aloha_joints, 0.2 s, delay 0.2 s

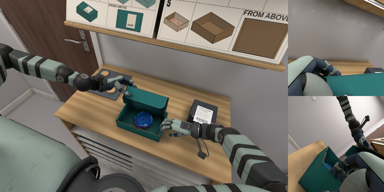R joints 87 72 61 94 20 -58 -138, 400 -246 64, 1 52 -86, -1 86 52, 36, tips 12 15 105, 18 63 105, 3 65 105, -10 65 102. L joints 88 42 73 122 4 30 -13, 469 -47 185, -1 -90 -43, -100 -1 6, 37, tips 14 -14 104, 17 -64 105, 4 -64 105, -10 -65 102. Torso joints 784. Base. Camera 80 -249 645, 62 23 -75, 37 -93 2
[1.542, 0.737, 1.270, 2.138, 0.077, 0.532, -0.228, 0.46, 0.014, -0.014, 0.104, 0.017, -0.064, 0.105, 0.004, -0.064, 0.105, -0.010, -0.065, 0.102, 1.526, 1.257, 1.071, 1.641, 0.346, -1.004, -2.408, 0.45, 0.012, 0.015, 0.105, 0.018, 0.063, 0.105, 0.003, 0.065, 0.105, -0.010, 0.065, 0.102, 0.784, 0.000, 0.000, 0.000]

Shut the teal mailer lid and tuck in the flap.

[1.355, 0.749, 1.211, 2.193, -0.319, 0.621, -0.745, 0.44, 0.011, -0.015, 0.104, 0.017, -0.064, 0.105, 0.004, -0.064, 0.105, -0.010, -0.065, 0.102, 1.484, 1.250, 1.117, 1.636, 0.389, -0.977, -2.425, 0.26, 0.012, 0.015, 0.105, 0.018, 0.062, 0.105, 0.003, 0.057, 0.105, -0.010, 0.064, 0.102, 0.783, 0.000, 0.000, 0.000]
